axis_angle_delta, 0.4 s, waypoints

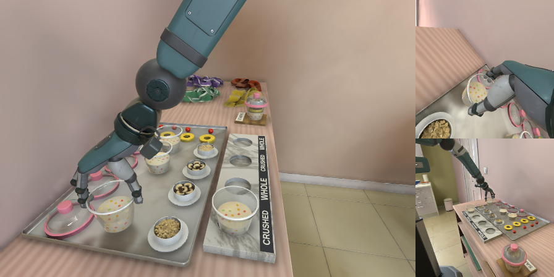R 230 679 89, 0 0 -100, 26 97 0, 81, tips 15 0 125, 21 97 126, 4 96 126. Base. Camera -125 596 375, 85 -25 -46, -30 -95 -2

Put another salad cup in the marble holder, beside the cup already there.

position: 0.0 -0.4 3.2; rotation: -0.86 0.48 0.17 0.1; gripper: 6.7; thumb: 0.0 0.9 0.1; index: 0.0 -0.4 0.1; middle: 0.0 -0.4 0.0
base: 0.0 0.0 0.0
